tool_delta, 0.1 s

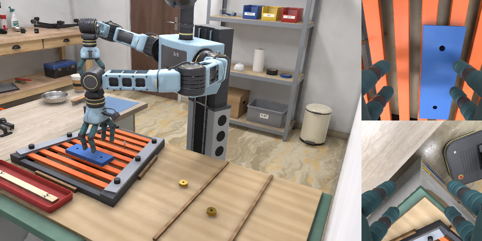R -391 390 1452, 0 100 0, 97 0 26, 60, tips 19 -38 131, 19 38 131, -19 37 131, -19 -38 131. L -259 497 995, 1 100 1, -48 2 -88, 73, tips 19 45 131, 19 -45 131, -19 -45 131, -19 45 131. Base. Camera 587, 2 38 93, 100 -4 0

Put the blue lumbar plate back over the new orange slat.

R500500500t500500500i500500501m500500500r500500500 L487526509498500504498t500498500i500501500m500502500r500498500 B500500500
